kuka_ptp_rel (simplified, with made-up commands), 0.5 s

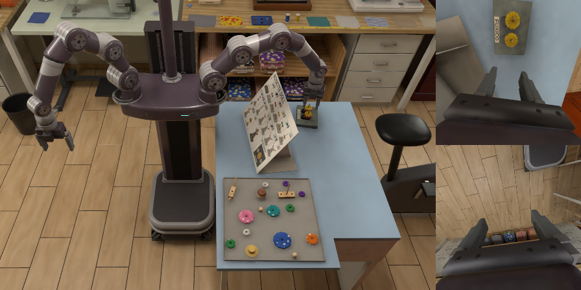R joints 43 14 23 104 0 38 -43, 322 -431 249, 0 0 -100, 0 100 0, 94. L joints 100 43 18 76 0 40 -118, -21 667 166, 0 5 -100, 31 95 4, 48. Torso joints 802. Base. Camera 1305 183 1374, -66 2 -75, 1 100 1

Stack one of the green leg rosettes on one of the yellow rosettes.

L: PTP_REL {A1 -10.90, A2 -16.94, A3 1.30, A4 13.01, A5 -0.91, A6 -0.42, A7 -0.07}
L: GRIP(51.3)
